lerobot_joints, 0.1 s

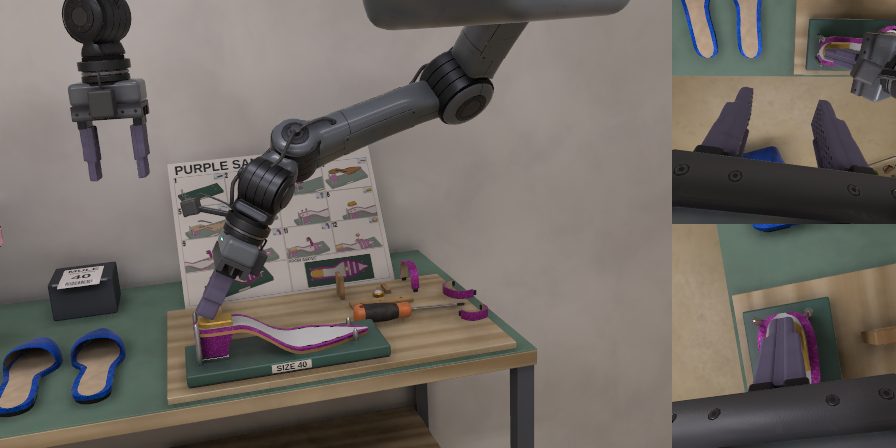R joints 40 14 -77 80 -35 -38 -119, 454 96 110, 29 42 -86, 82 -58 0, 0. L joints 104 30 -117 96 -69 9 -70, 511 176 335, 1 0 -100, -71 -71 0, 56. Torso joints 664. Base. Camera -415 716 504, 67 -70 -25, -74 -67 -7
{"right_j1.pos": 39.6, "right_j2.pos": 14.0, "right_j3.pos": -77.4, "right_j4.pos": 79.8, "right_j5.pos": -34.7, "right_j6.pos": -38.2, "right_j7.pos": -119.0, "right_grip.pos": 0, "left_j1.pos": 103.5, "left_j2.pos": 30.0, "left_j3.pos": -116.8, "left_j4.pos": 96.3, "left_j5.pos": -68.5, "left_j6.pos": 9.2, "left_j7.pos": -69.7, "left_grip.pos": 59, "t1.pos": 663.7, "forward.pos": 0.0, "left.pos": 0.0, "turn_left.pos": 0.0}

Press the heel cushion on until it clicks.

{"right_j1.pos": 39.3, "right_j2.pos": 13.3, "right_j3.pos": -76.0, "right_j4.pos": 79.5, "right_j5.pos": -37.0, "right_j6.pos": -39.2, "right_j7.pos": -118.7, "right_grip.pos": 0, "left_j1.pos": 103.6, "left_j2.pos": 30.1, "left_j3.pos": -116.7, "left_j4.pos": 96.4, "left_j5.pos": -68.6, "left_j6.pos": 9.3, "left_j7.pos": -69.7, "left_grip.pos": 59, "t1.pos": 663.3, "forward.pos": -0.1, "left.pos": 0.0, "turn_left.pos": 0.0}
